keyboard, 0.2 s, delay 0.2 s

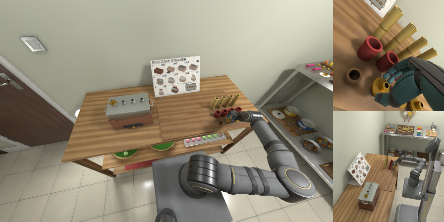R 455 667 446, 0 100 1, 9 0 100, 32, tips 12 17 105, 20 62 106, 5 62 105. Base. Camera 711, 0 78 62, 100 0 0

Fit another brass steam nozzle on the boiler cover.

> x15 thumb 0 1 0 index 0 -3 0 middle 0 -3 0
